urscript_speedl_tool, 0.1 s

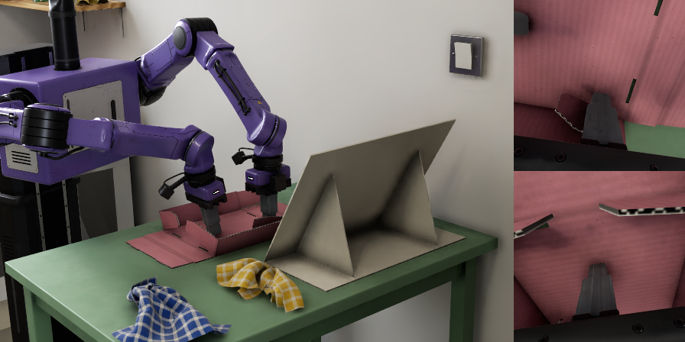R -117 668 1793, 16 98 12, -61 0 79, 0. L 9 650 1802, 0 100 0, 79 0 61, 0. Base. Camera 685, -1 28 96, 100 3 0

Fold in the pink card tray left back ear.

speedl(in_tool([0.000, 0.000, 0.000, 0.00, 0.00, 0.00]), a=5) # right
rq_move(255) # right
speedl(in_tool([-0.006, -0.011, -0.002, 0.00, 0.00, 0.00]), a=5) # left
rq_move(255) # left
set_base([0.000, 0.000, 0.00])
